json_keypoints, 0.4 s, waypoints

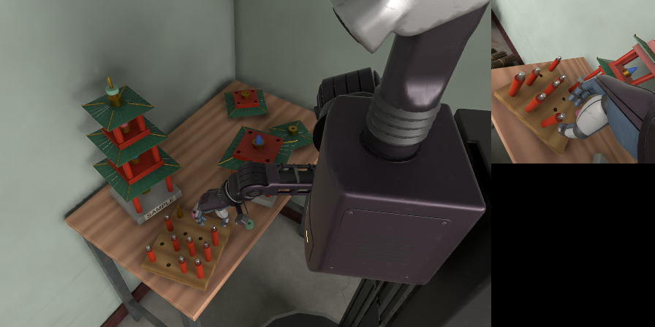R 328 -180 909, 0 0 -100, 100 -7 0, 39, tips 12 13 104, 20 65 105, 5 65 105, -8 34 56, -18 33 50. Base. Camera 171 329 1703, 10 -67 -74, -99 -14 0
{"arm": {"points": [328.2, -180.4, 1029.3, 298.9, -178.3, 909.2, 357.9, -182.2, 909.3], "thumb": [12.3, 13.4, 104.3], "index": [19.7, 65.4, 105.2], "middle": [4.7, 64.8, 104.8], "ring": [-8.4, 34.0, 55.5], "little": [-18.1, 32.8, 50.3]}, "base": [0.0, 0.0, 0.000]}

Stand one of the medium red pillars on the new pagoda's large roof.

{"arm": {"points": [328.0, -180.3, 1025.9, 298.7, -177.9, 905.8, 357.7, -181.9, 905.9], "thumb": [11.8, 13.4, 104.3], "index": [19.8, 65.3, 105.2], "middle": [4.7, 64.6, 104.8], "ring": [-8.4, 34.0, 55.7], "little": [-18.0, 33.0, 49.7]}, "base": [-0.1, -0.1, 0.000]}
